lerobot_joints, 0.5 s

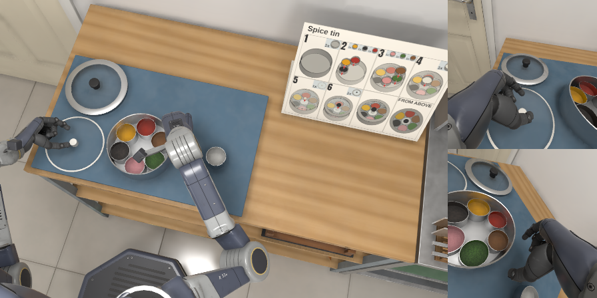R joints 39 48 -66 98 40 -76 11, 529 -105 118, 1 0 -100, 87 49 1, 45, tips 15 5 125, 15 87 125, 6 43 73, -10 40 63, -22 40 57. L joints 65 0 -41 110 39 -70 11, 474 206 83, 23 -65 -72, -94 -34 0, 22, tips 15 -21 125, 15 -73 126, 6 -43 75, -9 -40 66, -22 -39 60. Torso joints 643. Base. Camera 164 -326 1212, 31 7 -95, 23 -97 0
{"right_j1.pos": 39.4, "right_j2.pos": 47.9, "right_j3.pos": -66.4, "right_j4.pos": 98.0, "right_j5.pos": 40.4, "right_j6.pos": -76.0, "right_j7.pos": 10.7, "right_grip.pos": 47, "right_thumb_x.pos": 15.4, "right_thumb_y.pos": 5.4, "right_thumb_z.pos": 124.7, "right_index_x.pos": 14.8, "right_index_y.pos": 87.4, "right_index_z.pos": 125.4, "right_middle_x.pos": 6.3, "right_middle_y.pos": 43.4, "right_middle_z.pos": 72.6, "right_ring_x.pos": -9.9, "right_ring_y.pos": 40.5, "right_ring_z.pos": 62.6, "right_little_x.pos": -21.9, "right_little_y.pos": 40.1, "right_little_z.pos": 57.1, "left_j1.pos": 64.9, "left_j2.pos": -0.4, "left_j3.pos": -40.8, "left_j4.pos": 109.8, "left_j5.pos": 39.2, "left_j6.pos": -70.5, "left_j7.pos": 11.1, "left_grip.pos": 23, "left_thumb_x.pos": 15.0, "left_thumb_y.pos": -21.1, "left_thumb_z.pos": 124.9, "left_index_x.pos": 15.2, "left_index_y.pos": -72.6, "left_index_z.pos": 125.7, "left_middle_x.pos": 6.3, "left_middle_y.pos": -43.3, "left_middle_z.pos": 74.5, "left_ring_x.pos": -9.5, "left_ring_y.pos": -39.9, "left_ring_z.pos": 65.5, "left_little_x.pos": -21.5, "left_little_y.pos": -39.1, "left_little_z.pos": 60.1, "t1.pos": 643.1, "forward.pos": 0.0, "left.pos": 0.0, "turn_left.pos": 0.0}

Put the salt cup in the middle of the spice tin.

{"right_j1.pos": 55.5, "right_j2.pos": 44.9, "right_j3.pos": -65.5, "right_j4.pos": 99.0, "right_j5.pos": 46.1, "right_j6.pos": -76.4, "right_j7.pos": -2.1, "right_grip.pos": 46, "right_thumb_x.pos": 14.6, "right_thumb_y.pos": 5.7, "right_thumb_z.pos": 124.8, "right_index_x.pos": 14.8, "right_index_y.pos": 87.5, "right_index_z.pos": 125.4, "right_middle_x.pos": 6.3, "right_middle_y.pos": 43.1, "right_middle_z.pos": 74.2, "right_ring_x.pos": -9.9, "right_ring_y.pos": 40.4, "right_ring_z.pos": 65.8, "right_little_x.pos": -21.6, "right_little_y.pos": 39.6, "right_little_z.pos": 58.6, "left_j1.pos": 64.9, "left_j2.pos": -0.3, "left_j3.pos": -40.9, "left_j4.pos": 109.8, "left_j5.pos": 39.1, "left_j6.pos": -70.5, "left_j7.pos": 11.2, "left_grip.pos": 22, "left_thumb_x.pos": 15.2, "left_thumb_y.pos": -21.1, "left_thumb_z.pos": 124.9, "left_index_x.pos": 15.0, "left_index_y.pos": -71.8, "left_index_z.pos": 124.9, "left_middle_x.pos": 6.1, "left_middle_y.pos": -43.4, "left_middle_z.pos": 74.5, "left_ring_x.pos": -9.6, "left_ring_y.pos": -40.7, "left_ring_z.pos": 66.0, "left_little_x.pos": -20.8, "left_little_y.pos": -39.4, "left_little_z.pos": 59.7, "t1.pos": 643.0, "forward.pos": 0.0, "left.pos": 0.0, "turn_left.pos": 0.0}
